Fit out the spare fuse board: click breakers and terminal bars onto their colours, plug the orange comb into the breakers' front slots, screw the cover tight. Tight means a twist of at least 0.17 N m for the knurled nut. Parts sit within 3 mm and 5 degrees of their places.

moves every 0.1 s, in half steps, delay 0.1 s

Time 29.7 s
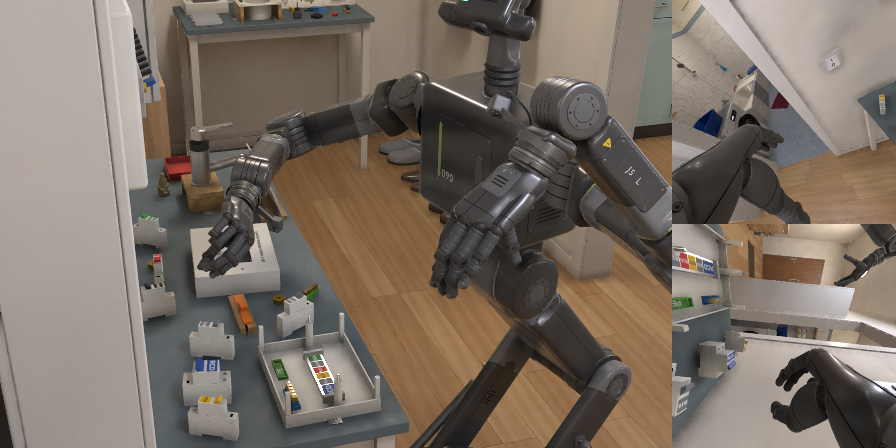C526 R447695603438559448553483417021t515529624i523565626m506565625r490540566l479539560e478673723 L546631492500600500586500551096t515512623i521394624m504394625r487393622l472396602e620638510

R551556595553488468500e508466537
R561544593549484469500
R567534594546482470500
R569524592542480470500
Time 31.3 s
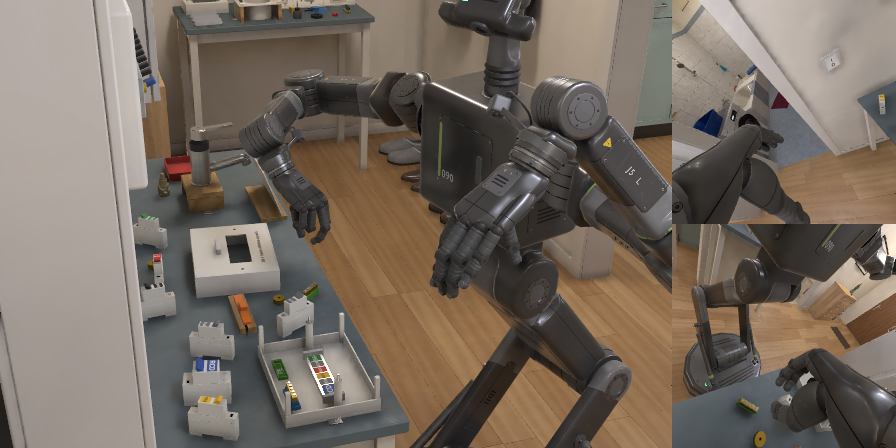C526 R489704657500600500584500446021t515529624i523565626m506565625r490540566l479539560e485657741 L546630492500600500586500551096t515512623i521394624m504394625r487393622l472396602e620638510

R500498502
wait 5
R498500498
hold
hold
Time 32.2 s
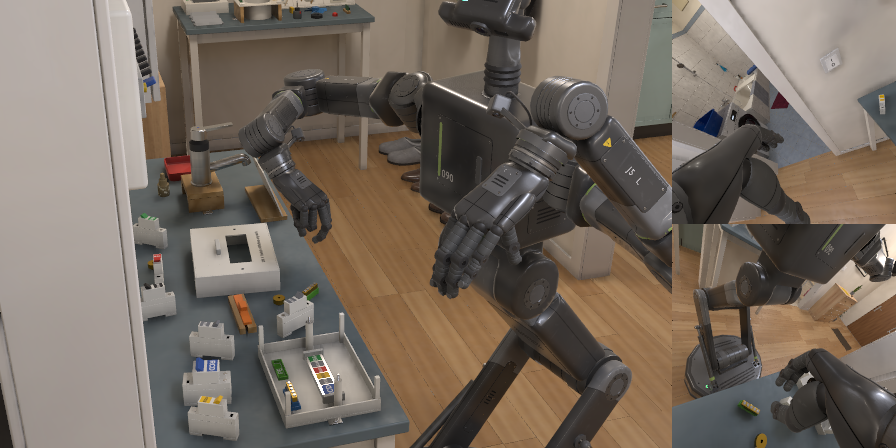C526 R489704657500600500585500447021t515529624i523565626m506565625r490540566l479539560e485657741 L546630492500600500586500551096t515512623i521394624m504394625r487393622l472396602e620638510

hold
R500522500
R500548500e500506498
R500570500
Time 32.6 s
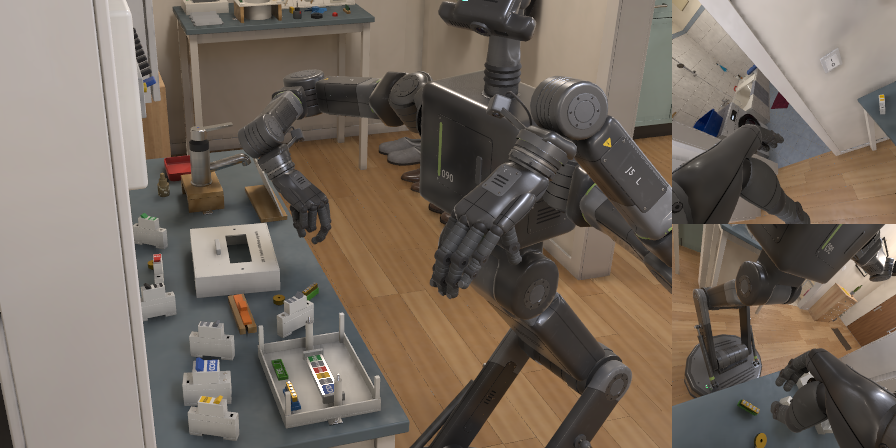C526 R489707657500600500584500446021t515529624i523565626m506565625r490540566l479539560e485658741 L546630492500600500586500551096t515512623i521394624m504394625r487393622l472396602e620638510

R498576500
R500568502
R500554502
R500528502
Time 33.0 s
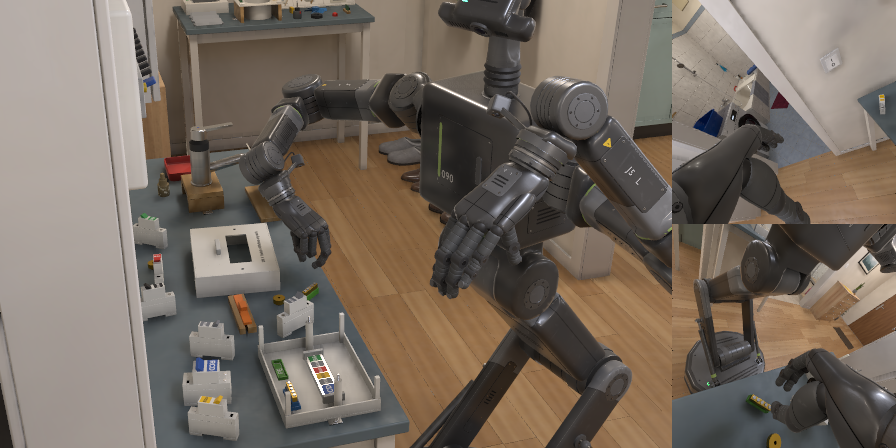C526 R489720657501600500585499447021t515529624i523565626m506565625r490540566l479539560e485661740 L546630492500600500586500551096t515512623i521394624m504394625r487393622l472396602e620638510

R500510500
hold
hold
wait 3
R498520500
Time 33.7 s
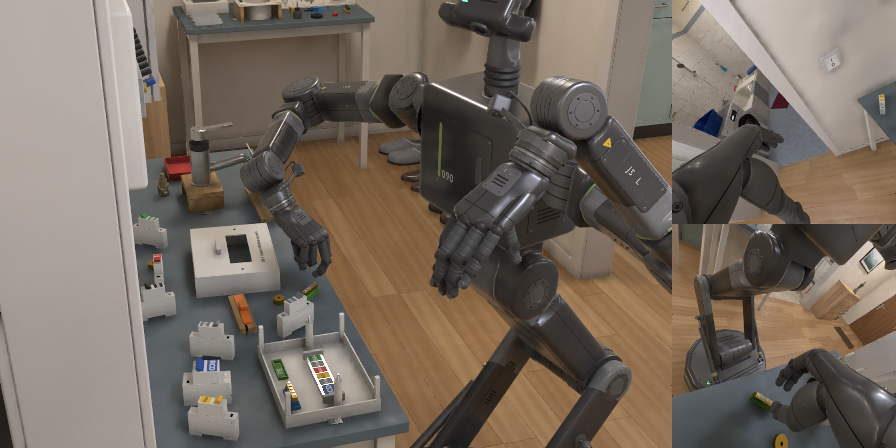C526 R489724657500600500584500447021t515529624i523565626m506565625r490540566l479539560e485663740 L546630492500600500586500551096t515512623i521394624m504394625r487393622l472396602e620638510

R498540500
R498548500502500500500
R498544500
R498536502
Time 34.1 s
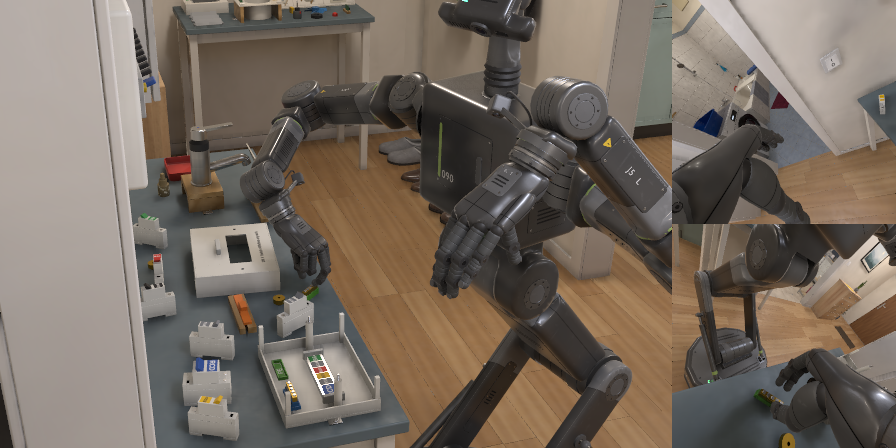C526 R489731657500600500584500447021t515529624i523565626m506565625r490540566l479539560e485666738 L546630492500600500586500551096t515512623i521394624m504394625r487393622l472396602e620638510

R500528500
hold
R500504500
hold
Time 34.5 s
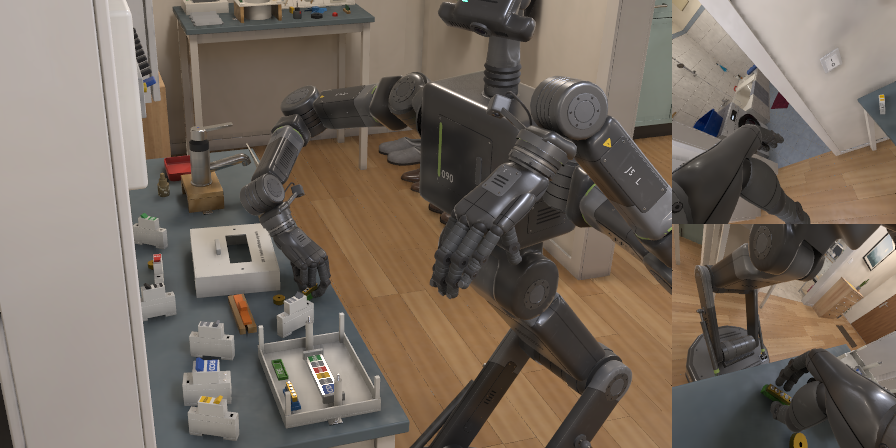C526 R489736657500600501584500446021t515529624i523565626m506565625r490540566l479539560e485668738 L546630492500600500586500551096t515512623i521394624m504394625r487393622l472396602e620638510

Rt500504500i500494500m500495500
hold
Rt500504500i500494500m500495500
Rt500504500i500496500m500495500
hold
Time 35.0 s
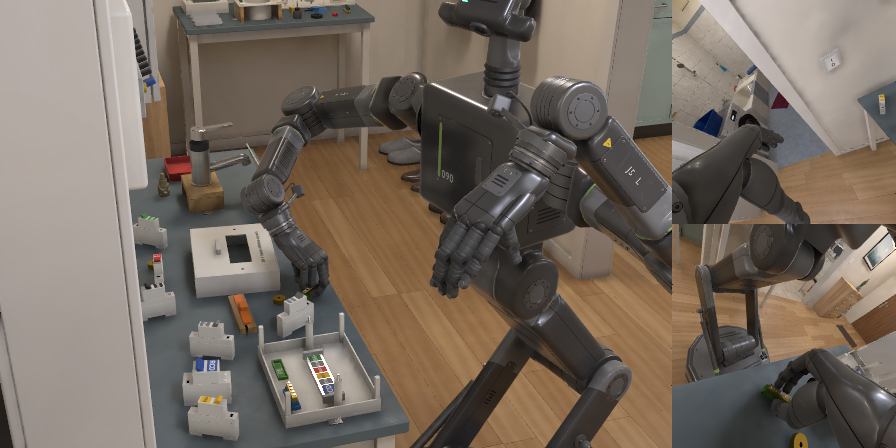C526 R489736657500600500584500447012t515533624i523559626m506560625r490540566l479539560e485668738 L546630492500600500586500551096t515512623i521394624m504394625r487393622l472396602e620638510

Rt500503500
Rt500504499i500496499m500498499
Rt501514495i499491497m500494497r500500498l500501498
Rt502522491i498487495m499489495r500500497l501500497
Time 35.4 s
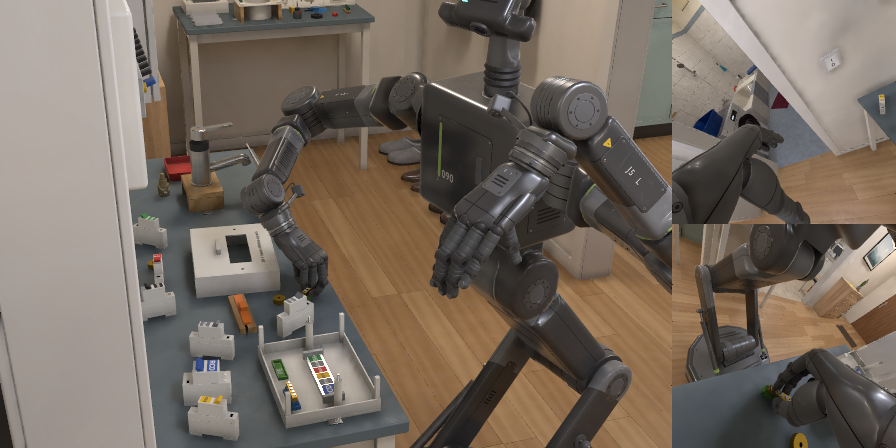C526 R489736657500600500584500447008t515535624i524557626m506558625r490540566l479539560e485668738 L546630492500600500586500551096t515512623i521394624m504394625r487393622l472396602e620638510

Ri498489495m499490495
R498490502t503522491i497488495m499489494r500500497l501501497
R498474502t503522490r500500497l501500498
R498462500i497488495l500500498
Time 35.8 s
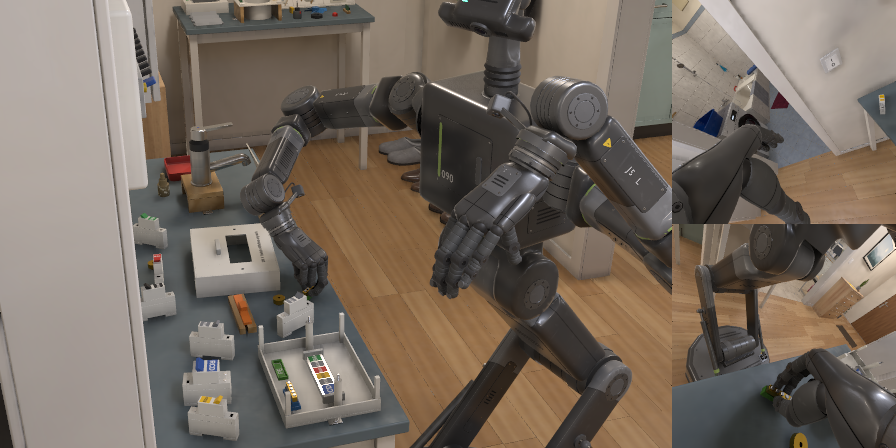C526 R489736657500600500585500447004t515537623i524555625m506556625r490540563l479539557e485667738 L546630492500600500586500551096t515512623i521394624m504394625r487393622l472396602e620638510

R500464500r500500497l500500498
R500472500
Rr500501497l500501498
hold
